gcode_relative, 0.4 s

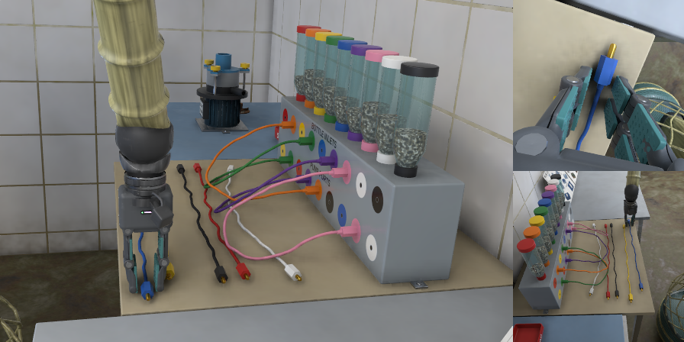R 469 -452 20, -1 -5 -100, -99 10 0, 28. Base. Camera 327 -1335 503, 32 89 -32, 94 -32 5

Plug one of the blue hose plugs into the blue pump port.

G91 G1 X0.0 Y0.0 Z0.0 A0.0 B0.0 C0.0 S14.1
